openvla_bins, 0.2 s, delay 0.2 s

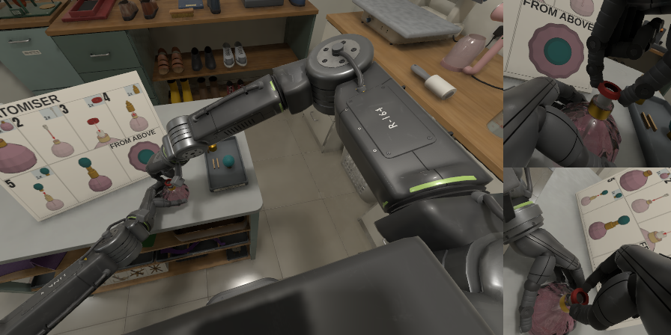R -227 37 547, -1 56 83, -99 -12 7, 8, tips 13 25 104, 13 53 105, 6 38 53, -9 36 48, -19 35 43. L -224 71 599, 69 -18 70, 62 64 -45, 69, tips 13 2 104, 18 -76 106, 3 -81 105, -10 -79 102, -23 -76 91. Base. Camera 566, 0 -57 -82

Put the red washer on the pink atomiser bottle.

128 128 128 128 128 128 0 128 128 128 128 128 128 128 128 128 128 128 128 128 128 128 128 128 128 128 128 128 170 128 128 128 128 128 128 128 128 128 128 128 128 128 128 128 128 128 128
